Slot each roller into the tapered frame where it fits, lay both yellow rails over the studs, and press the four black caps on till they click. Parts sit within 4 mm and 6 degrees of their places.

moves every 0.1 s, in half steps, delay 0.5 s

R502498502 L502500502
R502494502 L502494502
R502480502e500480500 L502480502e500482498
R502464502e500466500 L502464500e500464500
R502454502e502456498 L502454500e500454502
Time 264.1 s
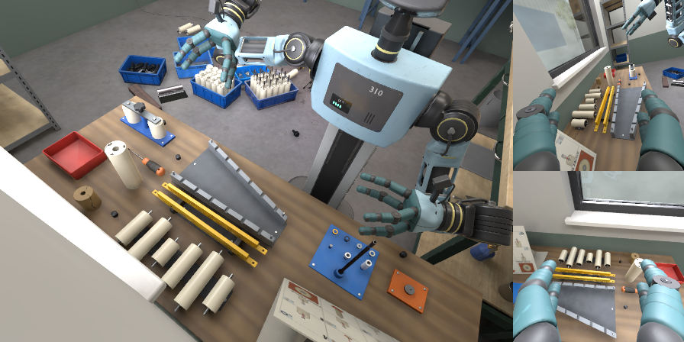C553 R474591396459555428412497548112t519434631i519566631m481566631r481434631e483622478 L566613320404514526529528592112t519566631i519434631m481434631r481566631e641665347

R502460502e502462498 L502460502e500458504
R502474500 L502474502
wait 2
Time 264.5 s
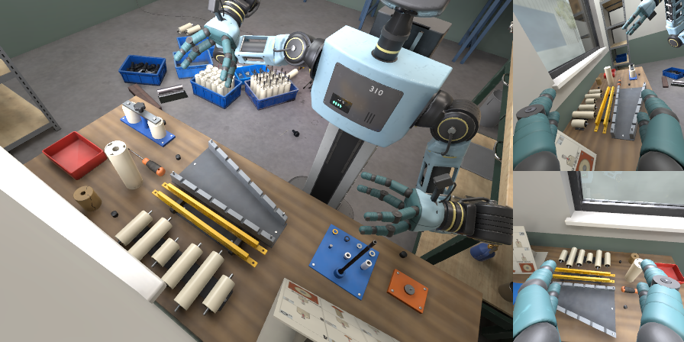C553 R474590396459555428412497548112t519434631i519566631m481566631r481434631e483621479 L566611320404514526529528592112t519566631i519434631m481434631r481566631e641664346

hold
hold
hold
B501497501
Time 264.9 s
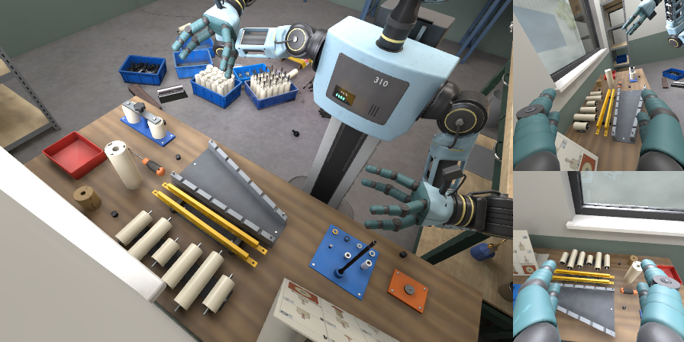C553 R474584396459555428412497548112t519434631i519566631m481566631r481434631e483615478 L566605320404514526529528592112t519566631i519434631m481434631r481566631e641658347

B502489502
B504478504
R495502507 B505466506
B507457509
B509449510
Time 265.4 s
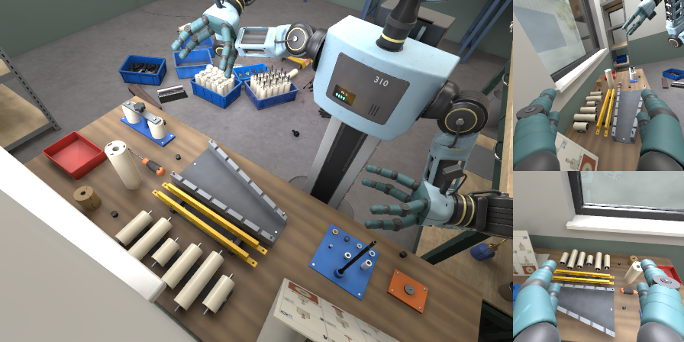C553 R474584396459555428412497548112t519434631i519566631m481566631r481434631e483615478 L566605320404514526529528592112t519566631i519434631m481434631r481566631e641658346

B510443511
B511439512
B511438512
B511439512
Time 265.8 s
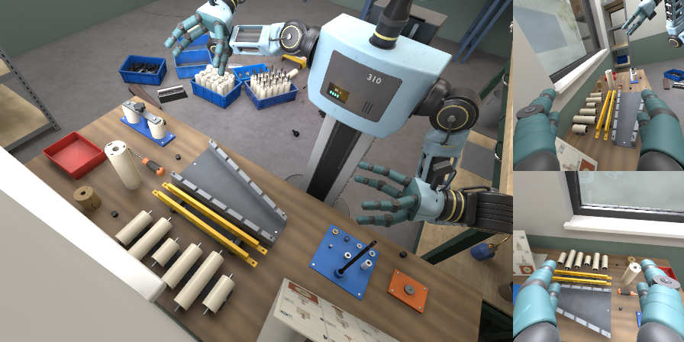C553 R468583398459555427412496547112t519434631i519566631m481566631r481434631e475615481 L560605323404514525528528592112t519566631i519434631m481434631r481566631e635657351

B510441512
B510445511
B509451509
B507460508
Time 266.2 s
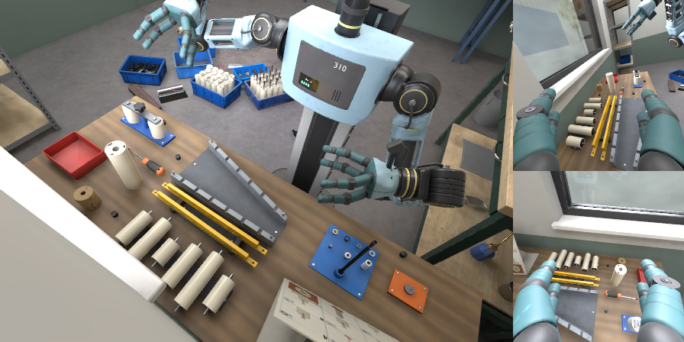C553 R447584406462555426410497544112t519434631i519566631m481566631r481434631e452615489 L542605334403514522525528593112t519566631i519434631m481434631r481566631e616657364

B505470506
B503480504
hold
hold
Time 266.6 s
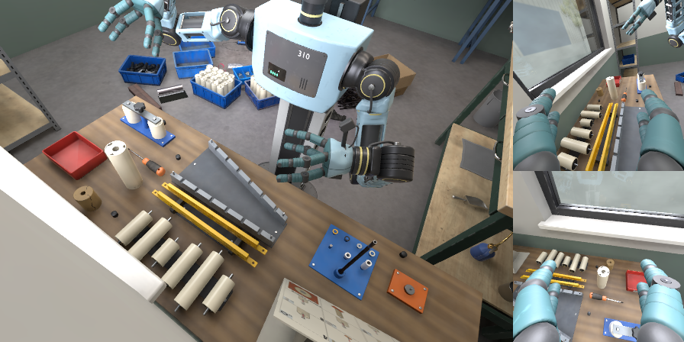C553 R425584413465555424409497541112t519434631i519566631m481566631r481434631e427615496 L522605345403514518522528594112t519566631i519434631m481434631r481566631e596657377

hold
hold
hold
hold
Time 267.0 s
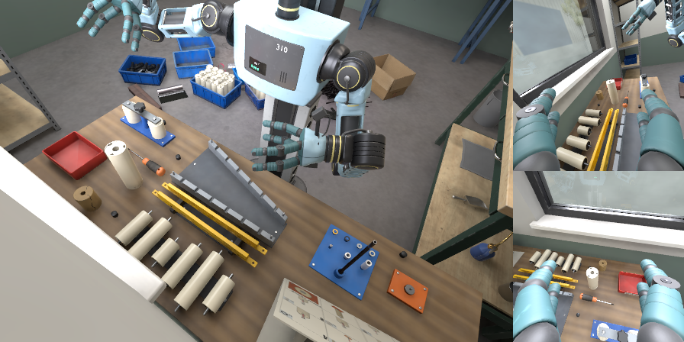C553 R413584417466555424408497539112t519434631i519566631m481566631r481434631e413614500 L511605350402514516520528594112t519566631i519434631m481434631r481566631e585658384

hold
hold
hold
R515514492501494492500t500511500i500490500m500490500r500510500 L498500498514500502500t500489500i500511500m500511500r500489500
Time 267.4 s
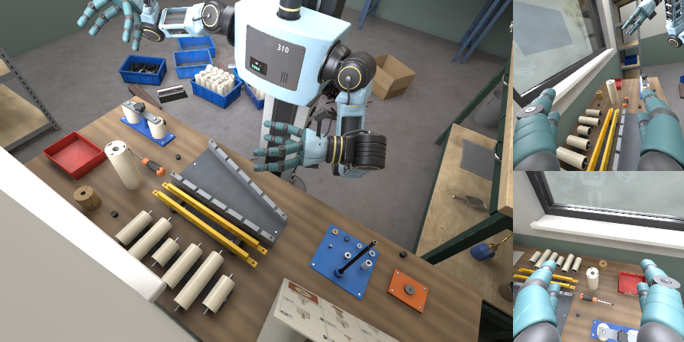C553 R414584416466555424408497539112t519434631i519566631m481566631r481434631e413615500 L512605350402514516520528594112t519566631i519434631m481434631r481566631e584657384

R528534485499486478500t500512500i500488500m500488500r500512500 L491500495535500504500t500488500i500512500m500512500r500488500
R556566467499474456500t500511500i500489500m500489500r500511500 L483500490569502508500t500489500i500511500m500511500r500489500
R583592452498462432500t500510499i500490499m500490499r500510499 L478498485600502510500t500489500i500511500m500511500r500489500
R612600442497454408500t500511500i500489500m500489500r500511500 L476496481624506511500t500489500i500511500m500511500r500489500
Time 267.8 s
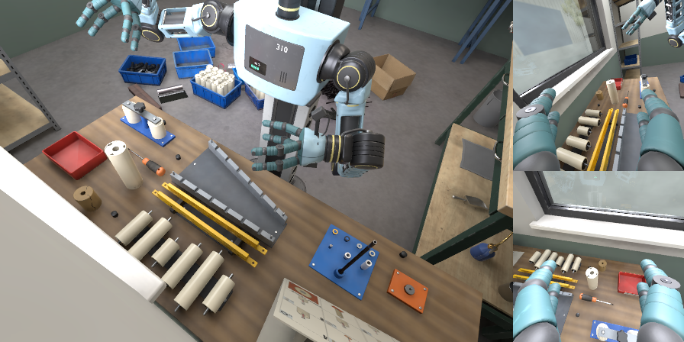C553 R413584417466555424408497539112t519434631i519566631m481566631r481434631e413615500 L511605350402514516520528594112t519566631i519434631m481434631r481566631e584657384

R628592440494450386500t500511500i500489500m500489500r500511500 L475492479638508512500t500489500i500511500m500511500r500489500e461514529
R631562446493454372500t500512500i500489500m500489500r500511500 L478488481644512511500t500489500i500511500m500511500r500489500e462514533
R621530451492460362500t500512500i500489500m500489500r500511500 L482486482646516511500t500489500i500511500m500511500r500489500e464514537
R593492457491468356500t500505500i500489500m500489500r500511500 L488484483646520511500t500496500i500511500m500511500r500489500
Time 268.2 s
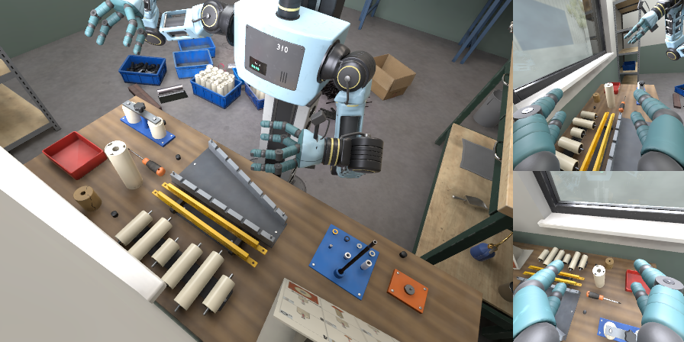C553 R417588414476558422406506533093t519446631i519555632m481555632r481445632e414619498 L510605350402510518520513597094t519555631i519445631m481445631r481555631e583658385

R565462456490474352500t500504500i500496500m500496500r500504500 L492482485647526513500t500495500i500504500m500504500r500496500
R527440456492482352500t500502500i500496500m500496500r500504500 L495480489645532513500i500504500m500504500r500496500
R493428455496488351500t500507499i500492499m500492499r500508499 L497480490645536515500t500492498i500509498m500509498r500491498
R458428451500492351500t500501500i500499500m500499500r500501500e585550439 L499482494643542515500t500499499i500501499m500501499r500499499e487510546
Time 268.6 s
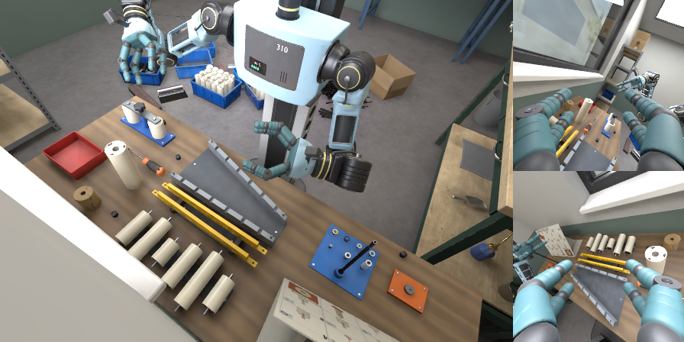C553 R436603405529554421419557509068t519459631i519543631m481543631r481457631e422637490 L506603346403489522524448582068t519541631i519457631m481457631r481543631e578660389

R431434448506494350500i500499500m500499500r500501500e584540442 L502482498641546517500i500501500m500501500r500499500
R408450442512494351500e576532449 L502484502639552520500t500502501
R394468438517494353500 L502486504637556520500
R387494431523494352500 L499490506636560522500
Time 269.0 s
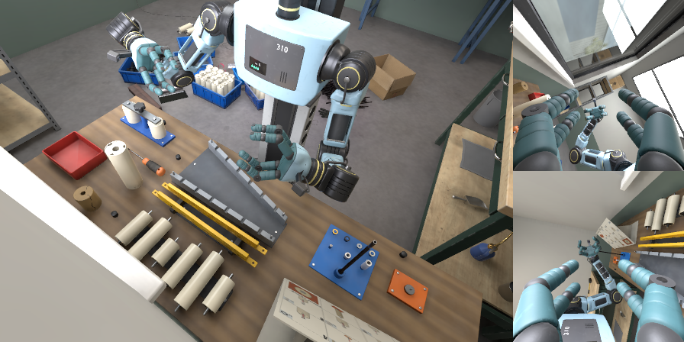C553 R449599397568509427484599497053t519466631i519535631m481535631r481465631e436652482 L504600343407467516535408516053t519534631i519465632m481465632r481535632e574662395

R386520423531492353500 L497490508634562522500
R399550415537488355500 L493494509632566524500
R415576410542482360500 L489498509630568525500
R443596408545480368500 L483504508622566524500
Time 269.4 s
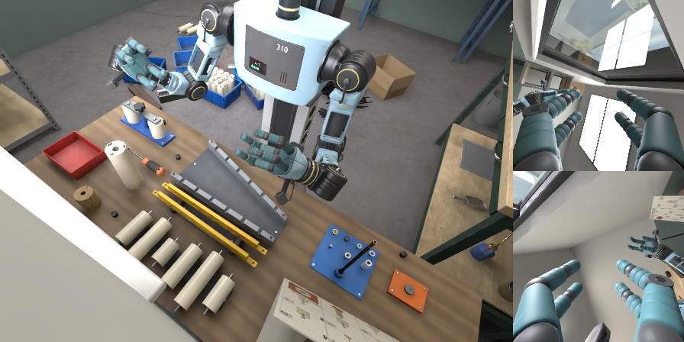C553 R441587389556457429561580500048t519468631i519532631m481532631r481468631e449659473 L504597342413450505537430439048t519532631i519468631m481468631r481532631e573664402

R471604409546476378500 L479508509615564522500e533498510
R497614410548474379500e298368583 L473512509614564523500e538496499
R508636414554476377500 L467514508618566524500
R507660423561482370500 L458520505624568525500
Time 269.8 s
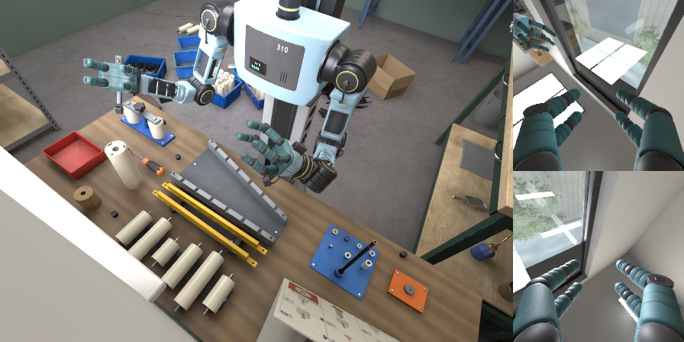C553 R422588377517439422599511512049t519467631i519532631m481532631r481468631e455661470 L503595343419442492513496401048t519532631i519468631m481468631r481532631e576664408

R506676431567492367500 L452528500630568527500
R513670440564502365500 L445538493634564526500
R522660447560514366500 L438550483636558524500
R523648457554528367500e493480424 L428568468639546520500
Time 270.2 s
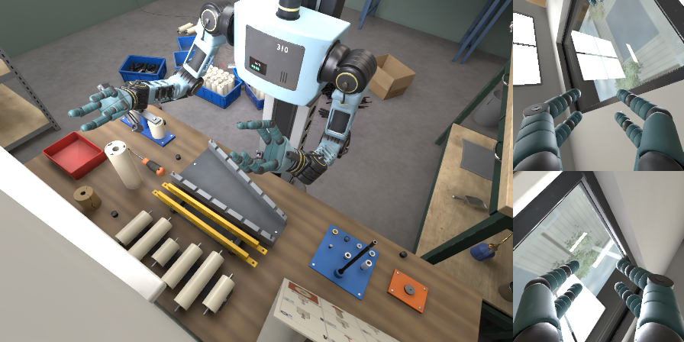C553 R417602360492457410578442521049t519467631i519532631m481532631r481468631e439654479 L500596344422441481476557421048t519532631i519468631m481468631r481532631e581664411

R524638465551540367500 L422588455643532513500
R519626472545556372500 L420614439643516503500
R514618478542570378500 L421640429642500493500e461466406
R510606481537584385500 L426658424635484482500e436474423
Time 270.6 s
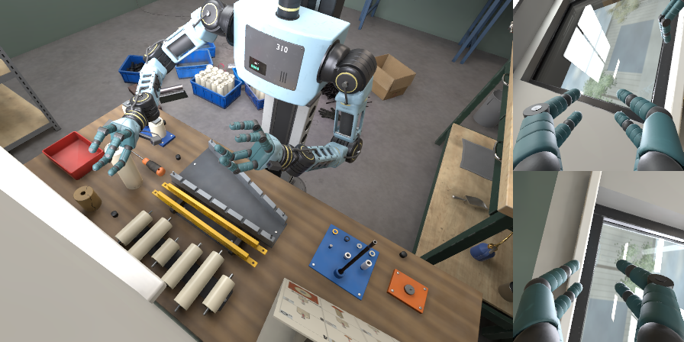C553 R419628347483496401517401501049t519467631i519532631m481532631r481468631e419635477 L492600343421447470447584489048t519532631i519468631m481468631r481532631e591662403

R502596480529596392500 L435670425623472471500e414482440
R495582476523604403500 L443676426612464458500
R489570473516610414500e578504392 L449680428602460447500
R487554475512600432500 L451674425594458442500
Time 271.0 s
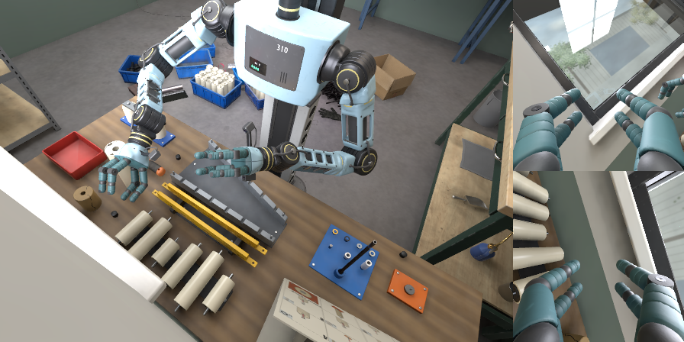C553 R421651340478538410445419480049t519467631i519532631m481532631r481468631e420634465 L480613337417468454444558559048t519532631i519468631m481468631r481532631e594656385

R488540481508580453500 L451662423589456439500
R491524489505554471500 L455634431576458445500
L466598448561464454500
L478560470541474469500
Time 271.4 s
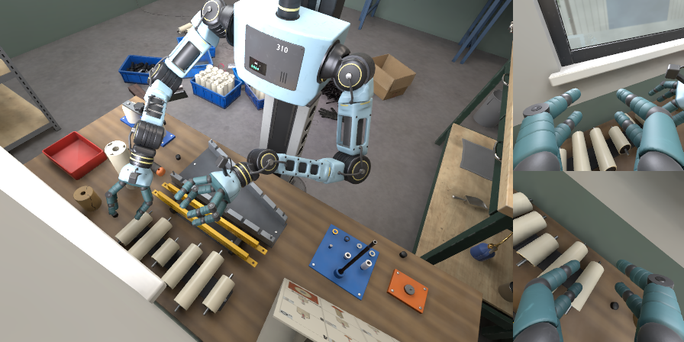C553 R421668337473568432405470508049t519467631i519532631m481532631r481468631e430640450 L469640323424517438439514578048t519532631i519468631m481468631r481532631e582653375

L488528487
hold
hold
hold
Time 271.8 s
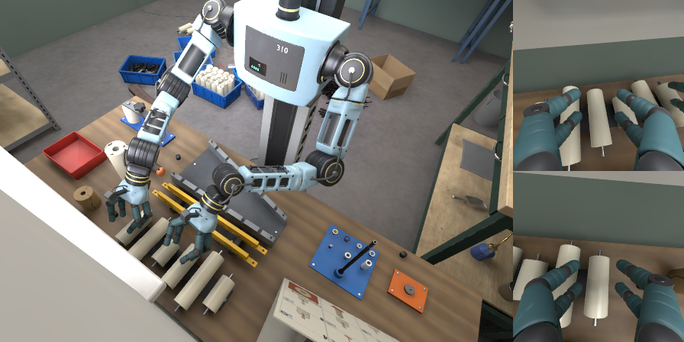C553 R419676333469581451414498551049t519467631i519532631m481532631r481468631e440638437 L462669310452567443424500565048t519532631i519468631m481468631r481532631e558648370

hold
L500498502500500500500
hold
hold
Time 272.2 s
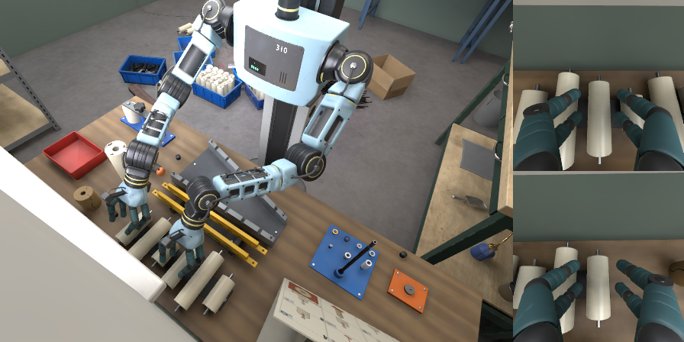C553 R418677333468582453417500555049t519467631i519532631m481532631r481468631e441638436 L460677306468582452417500556048t519532631i519468631m481468631r481532631e545640369

R502496504
hold
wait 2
R500510498 L500510502
R500522496 L500522502
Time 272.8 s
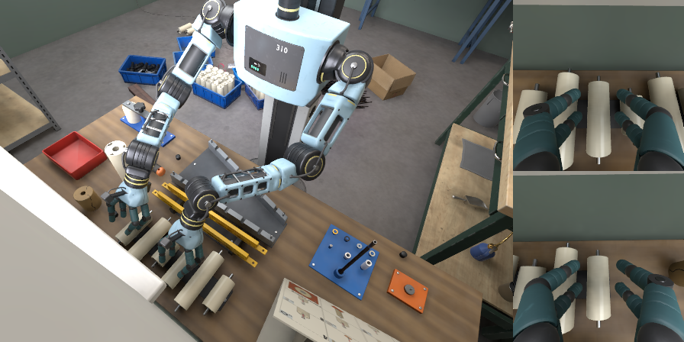C553 R418677333468582452417500555049t519467631i519532631m481532631r481468631e441638436 L459677306468582452417500555048t519532631i519468631m481468631r481532631e544640369

R500536496 L498536502
R502546498 L500544502
R500544500 L500544502
R500538502 L500536502
R502524502 L500524502500500500500
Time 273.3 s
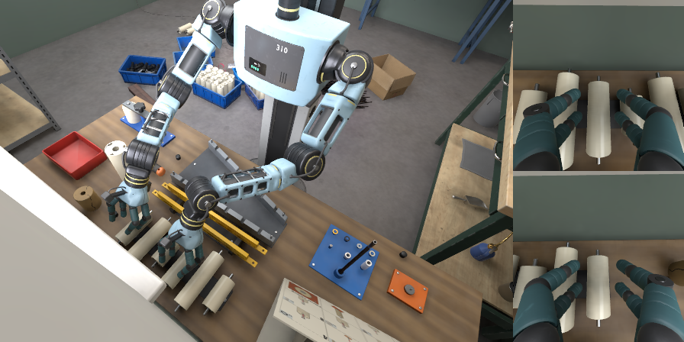C553 R418677333468582452417500555049t519467631i519532631m481532631r481468631e441638436 L459677306468582452417500555048t519532631i519468631m481468631r481532631e544640369

hold
hold
hold
hold
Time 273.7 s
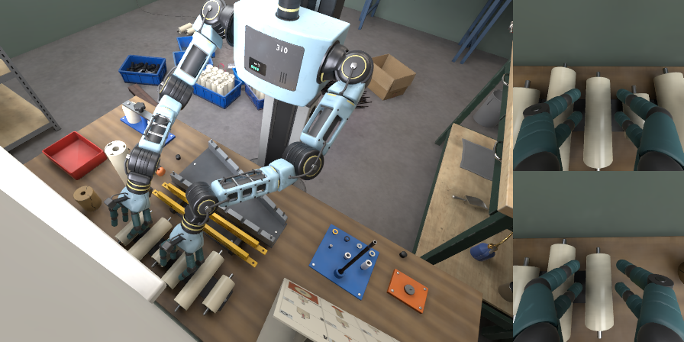C553 R418683332468582453417500555049t519467631i519532631m481532631r481468631e442638435 L459683306468582452417500555048t519532631i519468631m481468631r481532631e544641370

L502498502
hold
L504496503
hold
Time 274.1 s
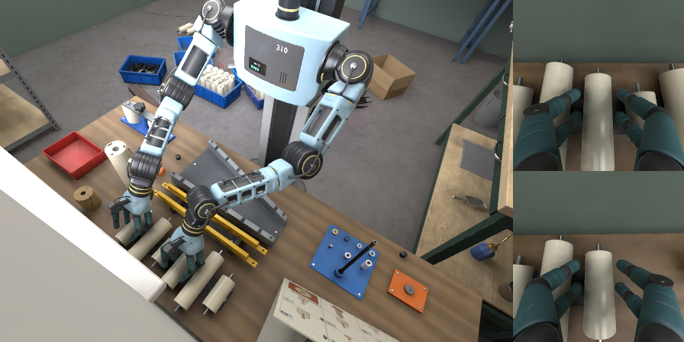C553 R418687332468582452417500555049t519467631i519532631m481532631r481468631e443639435 L459687306468582452417500555048t519532631i519468631m481468631r481532631e543641370

hold
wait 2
Lm500511501r500489501
Lm500508502r500492502
Lm500508502r500492502
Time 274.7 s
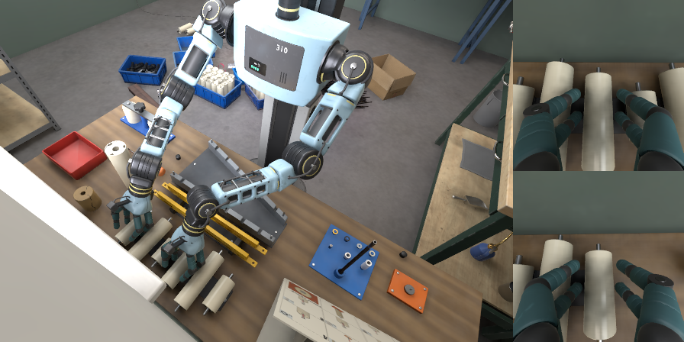C553 R418687332468582452417500555049t519467631i519532631m481532631r481468631e443639435 L459686306468582452417500555048t519532631i519468631m481468631r481532631e543641371

Lm500508501r500492501
Lm500510501r500490501
Lm500511500r500489500
Lm500511499r500489499
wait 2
